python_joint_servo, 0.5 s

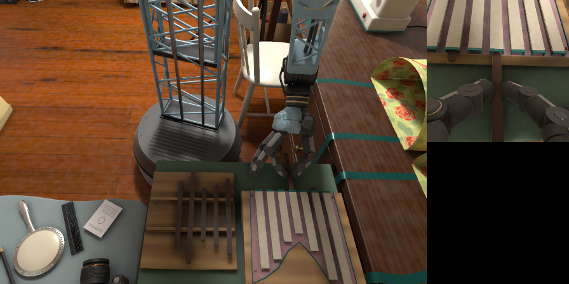R joints -46 86 24 108 45 -75 75, 421 496 41, 75 15 -65, 23 -97 5, 7, tips 0 -17 176, 30 100 174, 0 13 178, -30 95 176. Torso joints 772. Camera 852 397 706, -56 -16 -81, -30 95 2
arm.servo_j([-0.803, 1.497, 0.424, 1.876, 0.780, -1.308, 1.315])
arm.gripper.move(0.007)
arm.move_thumb(0.000, -0.017, 0.176)
arm.move_index(0.030, 0.100, 0.174)
arm.move_middle(0.000, 0.013, 0.178)
arm.move_ring(-0.030, 0.095, 0.176)
torso.move(0.772)

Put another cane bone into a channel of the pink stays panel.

arm.servo_j([-0.777, 1.487, 0.411, 1.837, 0.767, -1.259, 1.280])
arm.gripper.move(0.000)
arm.move_thumb(0.000, -0.009, 0.173)
arm.move_index(0.030, 0.101, 0.174)
arm.move_middle(0.000, 0.001, 0.173)
